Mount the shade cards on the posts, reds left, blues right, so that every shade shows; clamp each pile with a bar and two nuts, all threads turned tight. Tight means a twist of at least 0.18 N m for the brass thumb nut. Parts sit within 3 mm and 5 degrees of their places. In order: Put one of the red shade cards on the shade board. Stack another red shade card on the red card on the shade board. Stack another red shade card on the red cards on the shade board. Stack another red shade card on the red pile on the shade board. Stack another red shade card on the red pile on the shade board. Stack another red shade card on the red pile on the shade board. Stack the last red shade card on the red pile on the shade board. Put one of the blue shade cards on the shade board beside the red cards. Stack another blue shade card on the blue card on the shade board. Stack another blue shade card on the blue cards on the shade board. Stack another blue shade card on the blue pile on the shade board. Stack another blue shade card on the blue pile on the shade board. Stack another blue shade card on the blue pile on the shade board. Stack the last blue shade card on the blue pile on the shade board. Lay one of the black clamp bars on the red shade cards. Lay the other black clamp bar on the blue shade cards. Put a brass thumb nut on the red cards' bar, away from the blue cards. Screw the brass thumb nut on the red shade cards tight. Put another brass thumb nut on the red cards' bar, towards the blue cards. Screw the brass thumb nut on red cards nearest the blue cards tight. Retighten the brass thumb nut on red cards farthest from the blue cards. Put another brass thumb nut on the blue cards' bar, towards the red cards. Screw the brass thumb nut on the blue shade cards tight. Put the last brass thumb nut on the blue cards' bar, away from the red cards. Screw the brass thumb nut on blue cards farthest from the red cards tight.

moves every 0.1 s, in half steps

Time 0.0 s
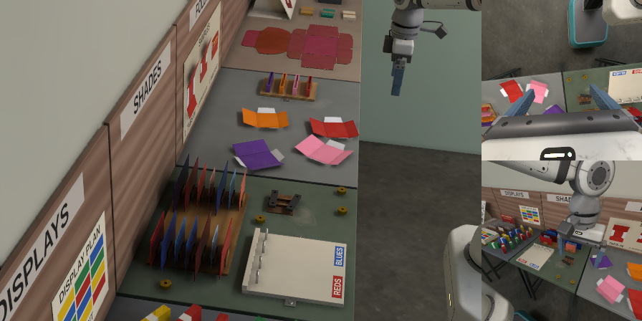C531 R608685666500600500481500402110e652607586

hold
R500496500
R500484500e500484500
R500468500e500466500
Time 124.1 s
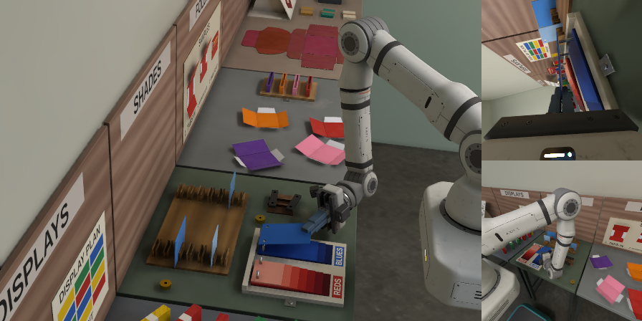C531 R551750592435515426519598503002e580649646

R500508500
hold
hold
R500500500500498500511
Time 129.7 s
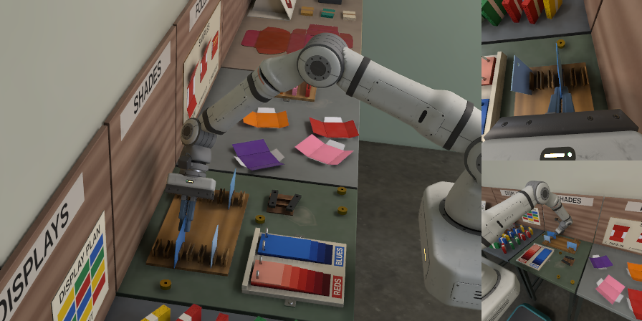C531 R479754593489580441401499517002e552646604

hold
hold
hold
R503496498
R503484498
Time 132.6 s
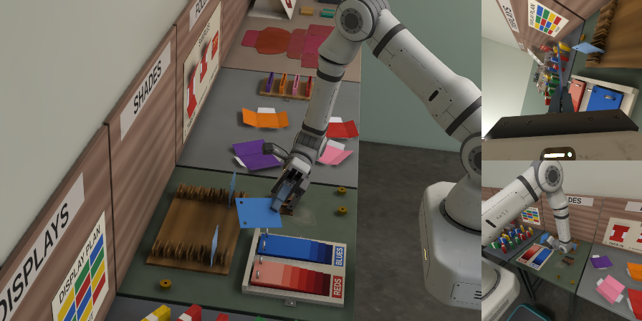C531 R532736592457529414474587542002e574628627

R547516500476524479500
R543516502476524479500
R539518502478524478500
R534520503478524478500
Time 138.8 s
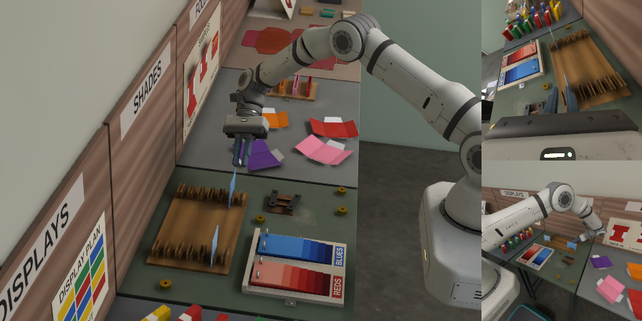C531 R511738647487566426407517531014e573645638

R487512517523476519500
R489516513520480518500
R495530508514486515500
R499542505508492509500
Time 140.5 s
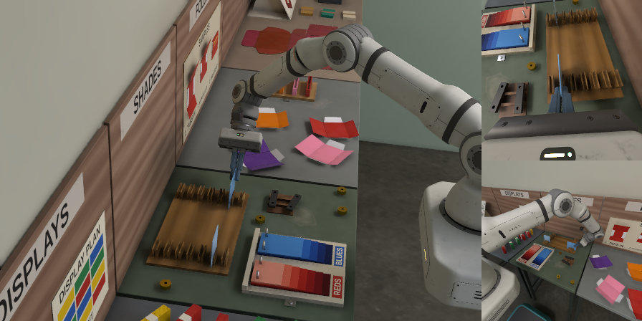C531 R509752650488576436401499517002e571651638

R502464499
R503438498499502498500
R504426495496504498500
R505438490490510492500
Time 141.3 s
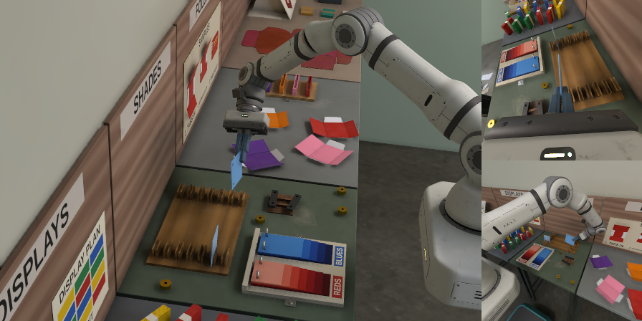C531 R512735645486567427406515531002e574640637

R521500464476524479500
R524500462476524479500
R526500458476526479500
R527502456478526478500
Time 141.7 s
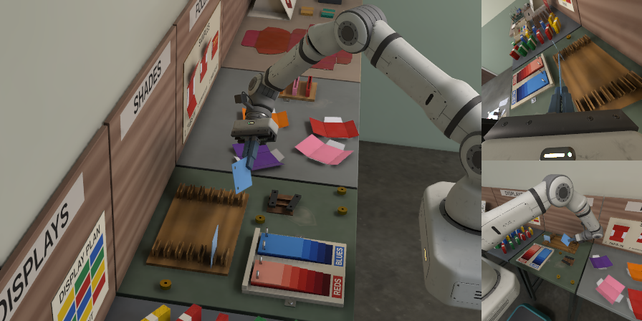C531 R516735638482557420415533542002e576639637

R529504455478524478500
R529506455477524481500
R528506453477524481500
R529506452476524479500
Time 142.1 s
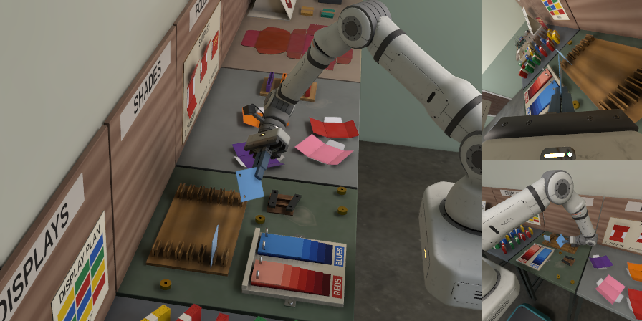C531 R523736627474545415432554550002e578636637

R531508451476524479500
R531510451476526479500
R529510452478526478500
R528508453478524478500
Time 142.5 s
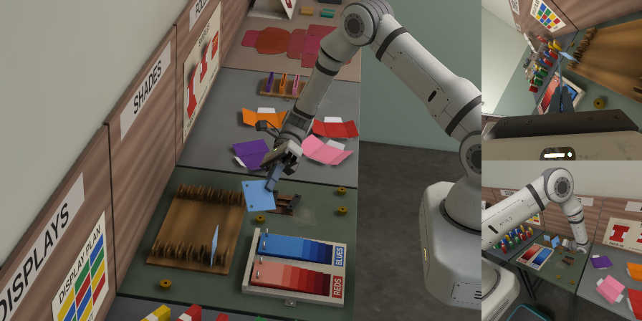C531 R529739617463535414452572550002e579635638

R529510455477524481500
R528512457477524481500
R526512458476524479500
R525512460478524478500
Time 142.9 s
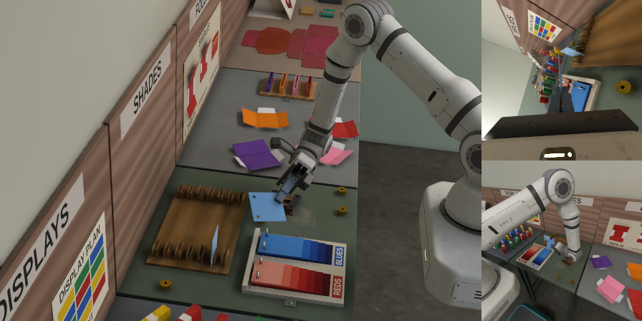C531 R535741608453526416472586543002e580636639

R524512462478524478500
R522512466476524479500
R519512470477526481500
R517512474477526481500
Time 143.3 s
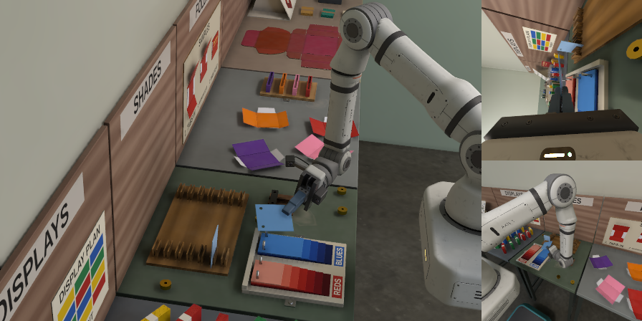C531 R539743601443521421490594532002e579639641

R514510477476524479500
R510510482476524479500
R506510487479524480500
R505514492480522482500
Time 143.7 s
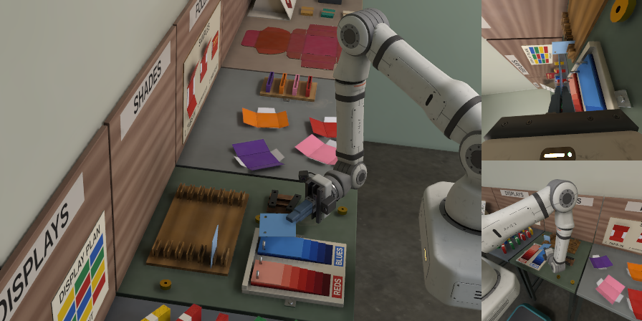C531 R542746596430517431511598513002e578643642

R504516495484518484500
R502514496489512490500
R501510497495506496500
R500506500
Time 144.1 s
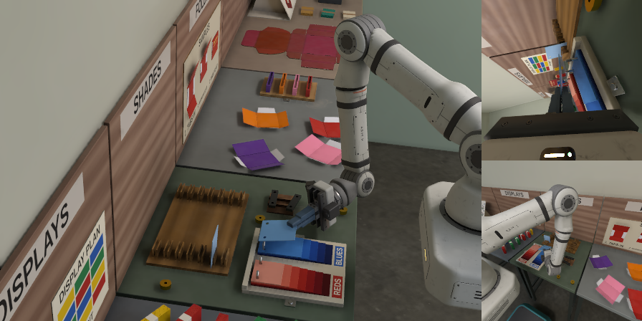C531 R542749596425517436520598503002e577647643

R500502500
hold
hold
R500504500
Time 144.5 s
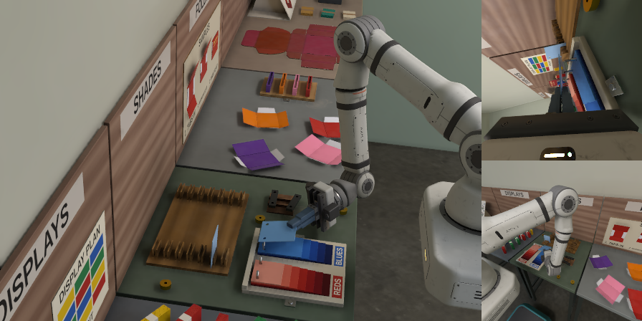C531 R542749596425517436519598503002e577647643

R502508499
R502510499
R500512500
R501514502
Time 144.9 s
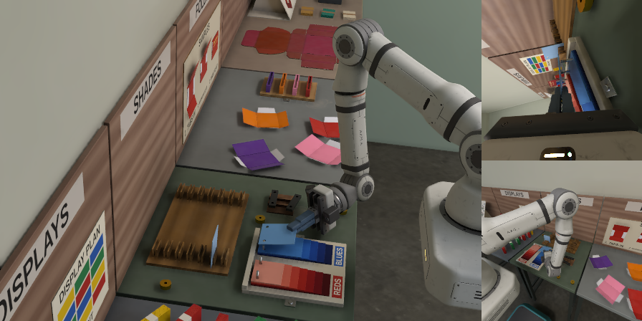C531 R542752596425517436519598503002e577650643

R500514500
hold
hold
hold
R500500500500500500511
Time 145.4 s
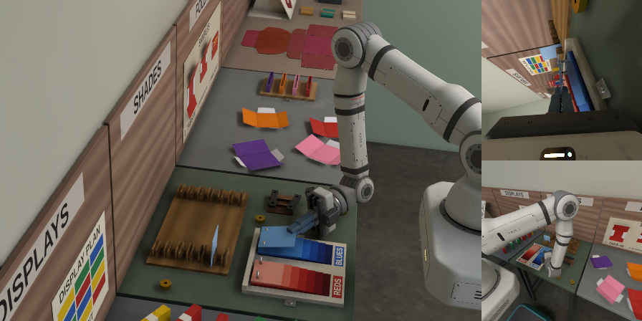C531 R542753596425517436519598503002e576651644

hold
hold
hold
hold
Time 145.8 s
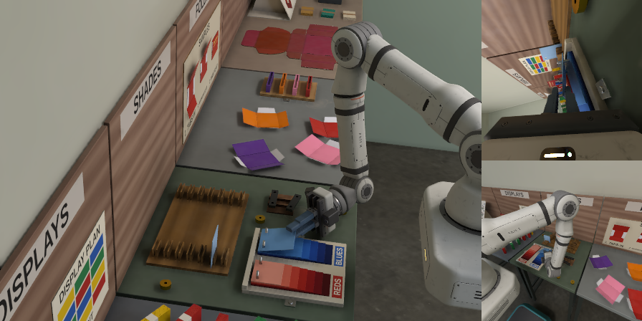C531 R542753596425517436519598503013e576652644

hold
R504500500500500500515
R511500498
R521498497
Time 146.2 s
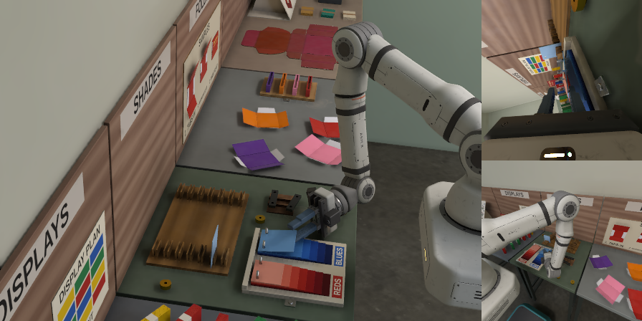C531 R544753595425517436519598503028e577652644

R535498496
R536498494502498503486
R526496493506492506500
R509492492512486512500
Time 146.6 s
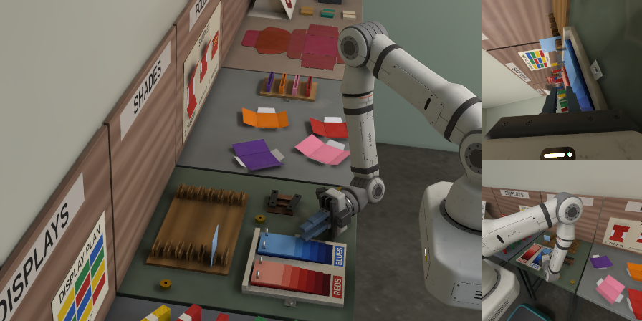C531 R550753594427517434516598507014e581652648

R493486492519480516500
R481484492521476520500
R474484492522476522500
R472484491522476522500
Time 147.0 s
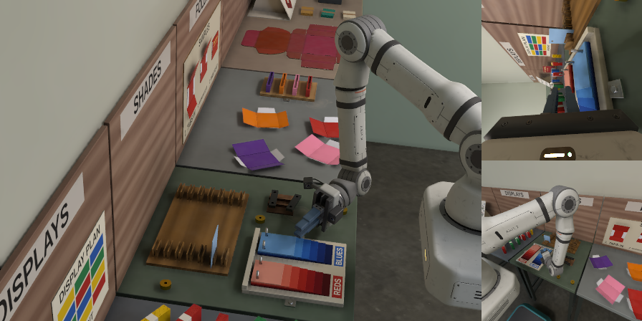C531 R547750593435517426502598522014e578647644

R468484494522476522500
R464484494522476522500
R461484493522476522500
R460484491522476522500
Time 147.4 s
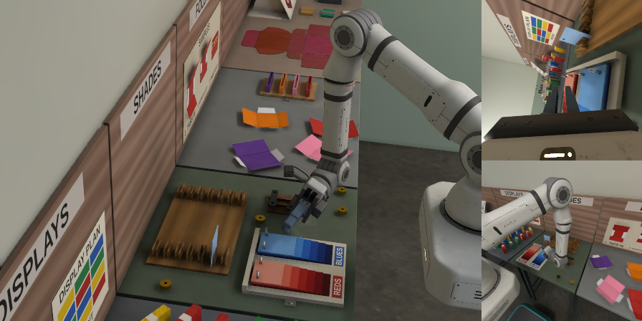C531 R539747591446521419481591536014e574641636

R457484491522476522500
R455484492522476522500
R454484493522476522500
R454486493522476522500
